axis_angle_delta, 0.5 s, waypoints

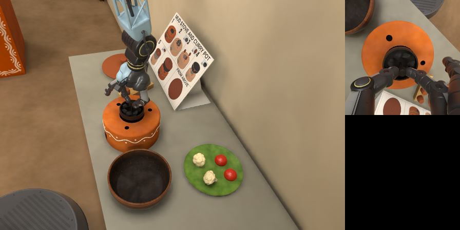R 542 -243 185, 0 13 -99, -2 99 13, 12, tips 0 -19 175, 30 94 177, 0 16 177, -30 94 177. Base. Camera -23 -756 923, 60 34 -73, 58 -81 9

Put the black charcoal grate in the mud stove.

position: 0.1 0.1 -3.2; gripper: 0.0; thumb: 0.0 1.1 -0.4; index: 0.0 0.0 0.0; middle: 0.0 -1.6 -0.6; ring: 0.0 0.0 0.0
base: 0.0 0.0 0.0
